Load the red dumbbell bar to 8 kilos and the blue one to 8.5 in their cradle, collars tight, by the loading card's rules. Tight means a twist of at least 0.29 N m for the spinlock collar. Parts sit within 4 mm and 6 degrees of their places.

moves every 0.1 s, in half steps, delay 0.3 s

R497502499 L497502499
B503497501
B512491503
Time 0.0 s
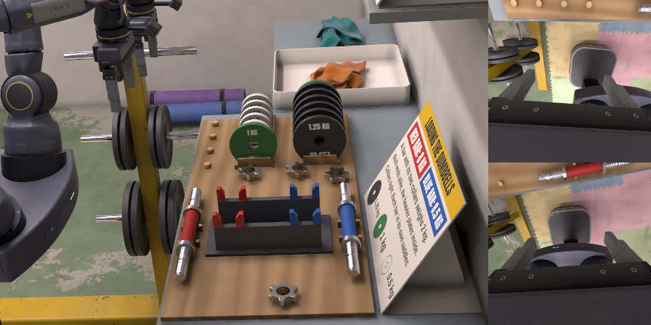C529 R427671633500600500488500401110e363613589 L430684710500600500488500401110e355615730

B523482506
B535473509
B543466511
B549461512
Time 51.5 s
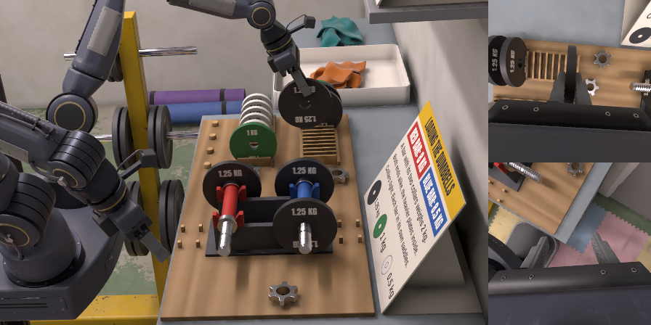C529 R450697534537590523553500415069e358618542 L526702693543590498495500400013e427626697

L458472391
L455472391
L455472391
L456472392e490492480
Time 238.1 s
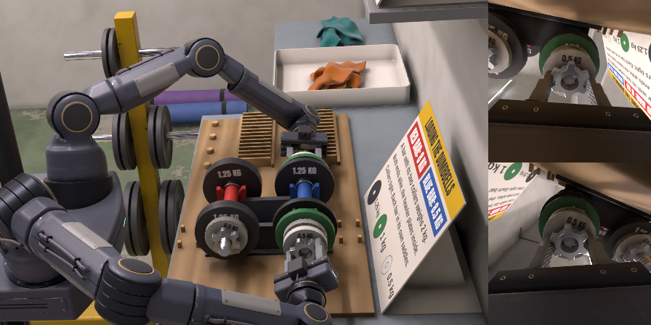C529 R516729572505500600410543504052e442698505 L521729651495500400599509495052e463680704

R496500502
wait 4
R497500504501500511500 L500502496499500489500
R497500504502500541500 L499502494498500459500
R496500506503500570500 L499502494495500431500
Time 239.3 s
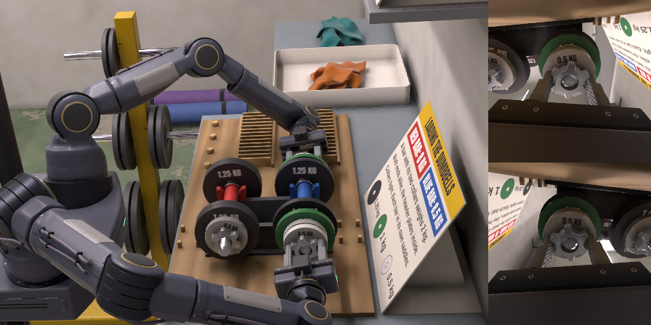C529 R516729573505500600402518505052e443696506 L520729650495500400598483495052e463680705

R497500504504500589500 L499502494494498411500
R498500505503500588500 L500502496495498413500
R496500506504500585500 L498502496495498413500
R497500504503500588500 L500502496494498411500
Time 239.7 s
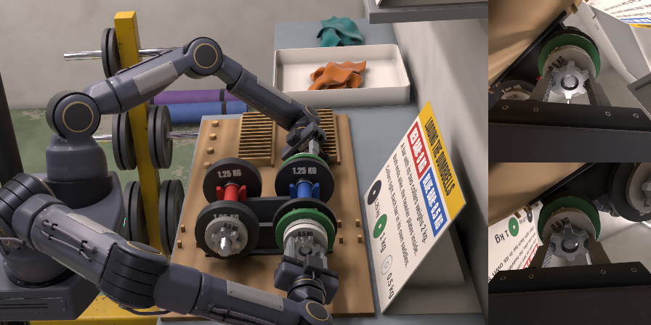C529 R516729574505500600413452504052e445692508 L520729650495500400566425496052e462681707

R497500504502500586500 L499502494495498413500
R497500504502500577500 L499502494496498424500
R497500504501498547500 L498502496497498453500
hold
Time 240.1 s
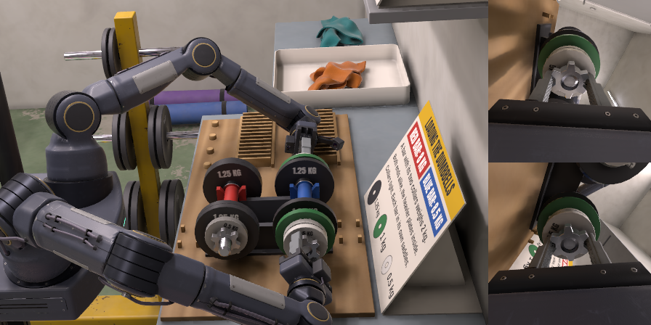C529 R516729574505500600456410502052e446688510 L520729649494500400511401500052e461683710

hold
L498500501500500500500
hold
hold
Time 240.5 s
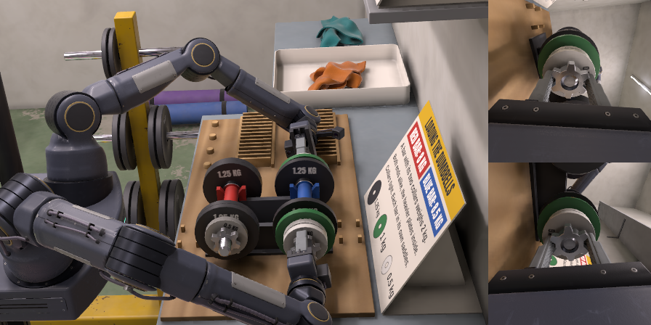C529 R516729574505500600482402501052e448687512 L520729649494500400483401501052e460684711

hold
hold
R497502504498498501515 L497500499500500500515
hold
hold
L498502501
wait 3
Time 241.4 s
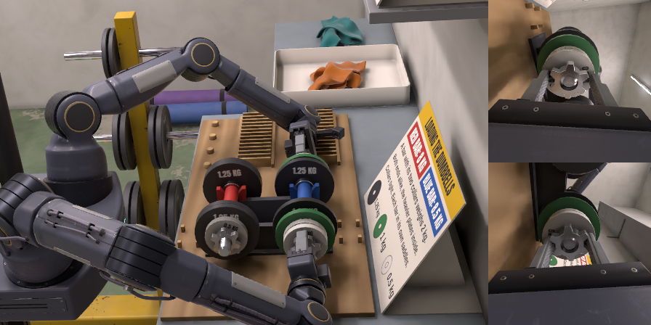C529 R516729574505500600482402500052e448687512 L520728649494500400483401501067e460684711

hold
R497502499498500477500 L499502498500500522500
R497502499497500435500 L498502496503500565500
R497502499495500402500 L498502496505500598500
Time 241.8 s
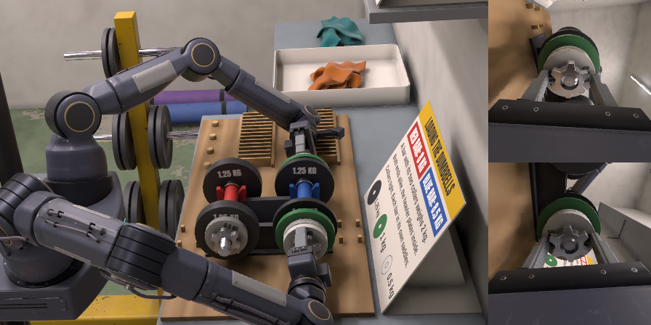C529 R516729574505500600483402501067e448687512 L520729649494500400483401501067e460684711

R497500499495500389500 L497500499507500610500
R497500499495500389500 L498500501507500610500
R499500498495500389500 L498500501505500611500
R500500500494500387500e488524486 L498500501505500611500
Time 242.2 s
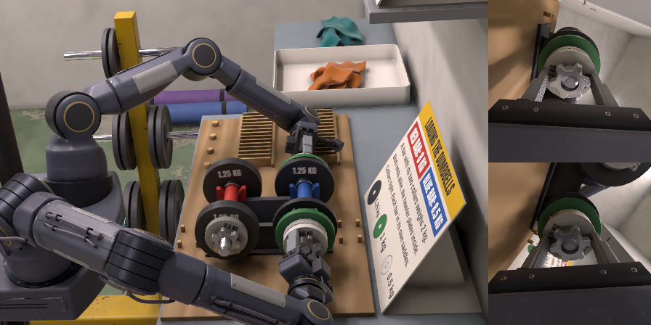C529 R516729574505500600439421503067e447688511 L521729649495500400531405499067e461683710

R499500498495500389500 L498502501504500609500
R497502499495500389500 L498500501505500611500
R499502498495500389500 L498500501505500611500
R498502501495498389500 L498500501507500610500
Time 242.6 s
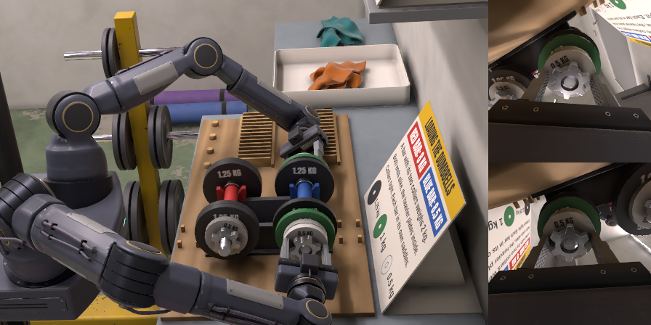C529 R516729574505501600401488505067e445692508 L521729649495500400589454495067e462681707

R499500498495498389500 L498500501505500611500
R497500499496500391500 L498500501505500611500
R497500499494500387500 L496502502506500613500
R497502499493500390500e490530494 L498502501506500608500e506490481
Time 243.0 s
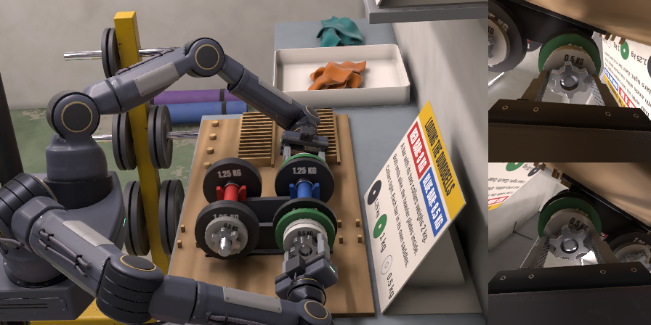C529 R516729574505500600421561504067e442697505 L521729649495500400595530495067e463680704

R498500501494500387500 L498500501505500611500
R500502500497500412500 L497500499504500589500
R498500501499500456500 L497502499502500546500
hold
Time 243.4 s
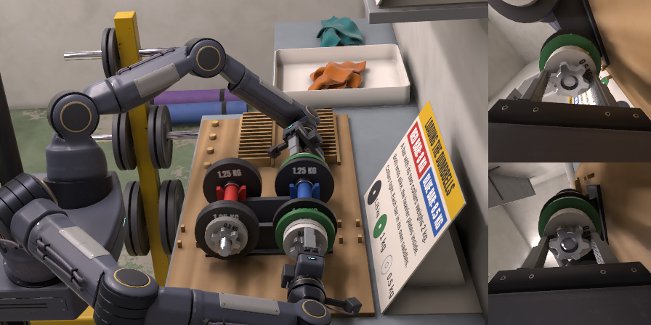C529 R516729574505501600488599500067e440703504 L521729649495500400546589498067e464679702

R498500501499500498500 L498500501
R498502501500500500477 L498500501499500498477
hold
hold
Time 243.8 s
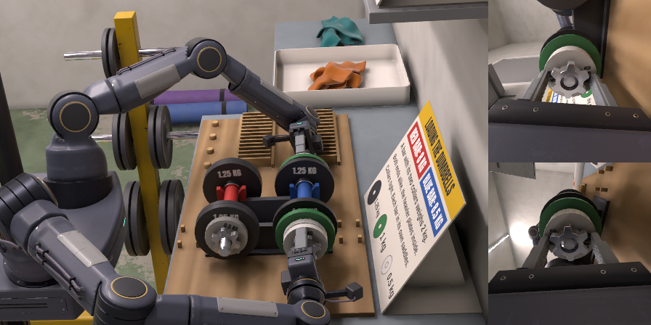C529 R516729574505500600518598499067e439707503 L520729649495500400517599499067e465678700

R497500499
hold
hold
hold
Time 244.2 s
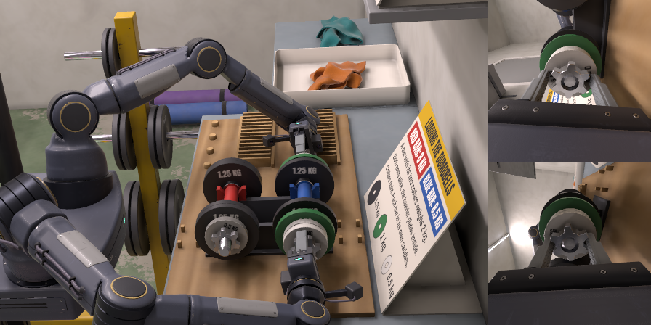C529 R516729574505500600518598499052e439707503 L520729649495499400517598498060e465678700

hold
R498502501500500522500 L498500501499500476500
R498502501503500565500 L498500501497500435500
R498502501504500598500 L497500499496500402500
R498502501505500611500 L497500499496500391500
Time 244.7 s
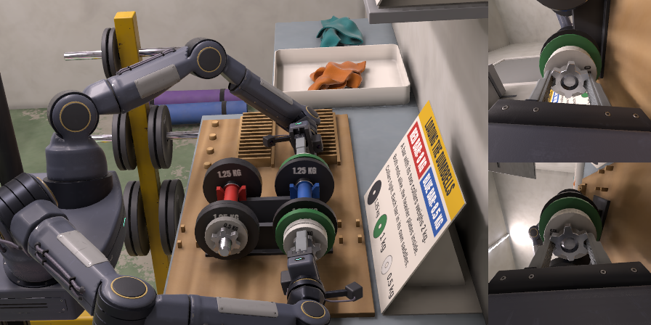C529 R516729574505500600518598499052e439707503 L520729649495499400517598499052e465678700

R498502501504500609500 L497502499496500391500
R498502501504500612500e513470509 L497502499496498386500
R498502501504500614500 L497500499496498386500
R498502501505498611500 L497500499495498389500
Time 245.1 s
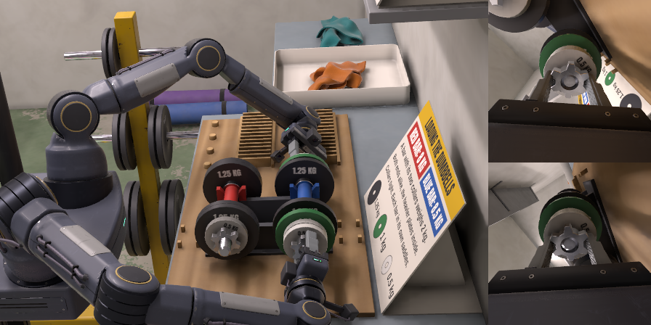C529 R516729574505500600461592502052e441702504 L520729649495499400568573496052e464679702

R498502501504498612500 L497500499494498387500e493498508
R498502501504498609500 L499500498495498389500
R498502501504498609500 L500500500496498391500
R498502501504498609500 L500500500493498390500
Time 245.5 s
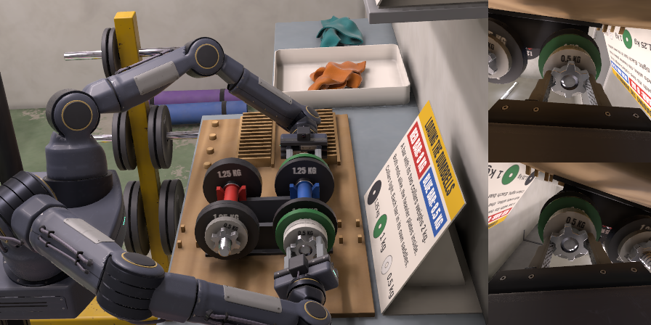C529 R516729574505500600404527505052e443696506 L520729649494500400600493494052e463680705

R498502501504498614500 L500500500494498387500
R498502501504498614500 L500500500494498387500
R498502501505498611500 L500500500494498387500
R498502501504498609500 L499500498493498390500
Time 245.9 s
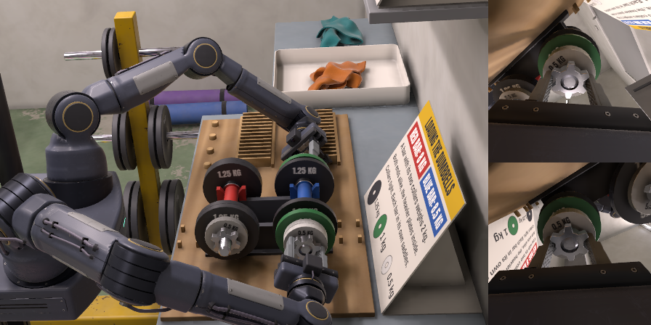C529 R516729574506500600412452505052e445691508 L520729649494500400566425496052e462681707

R498502501503498588515e511488513 L500500500494498411515
R498502501501498548500 L498500501497498453500
hold
R497502499
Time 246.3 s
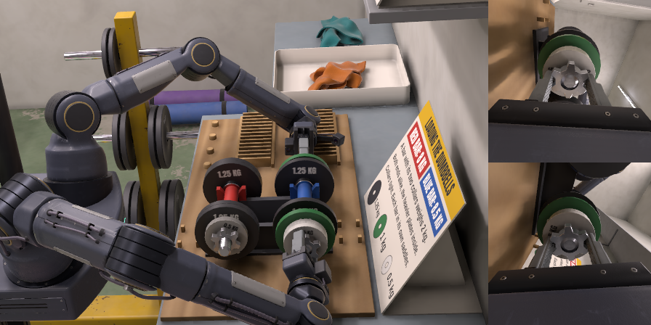C529 R516729574506500600462407502052e448687512 L520729649494500400503400500052e460683710

hold
hold
R498500501499500476500 L497502499501500524500
R498500501497500435500 L499502498503500565500
R498502501496500402500 L499502498505500598500
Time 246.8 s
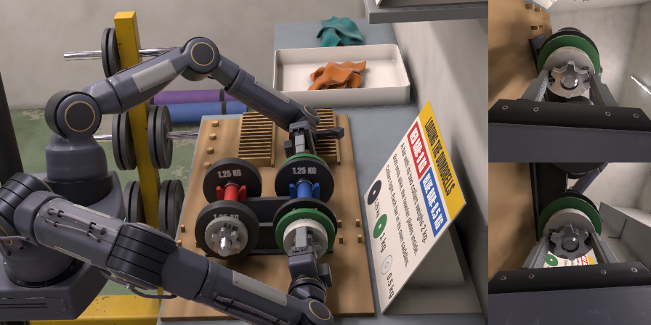C529 R517729574505500600483401501067e448686512 L520729649495500400483402501067e460684712

R497500499494500387500 L497500499505500611500
R497500499495500389500 L498500501504500609500
R497500499495500389500 L498500501505500611500
R498502501495500389500e491526487 L498502501505502611500
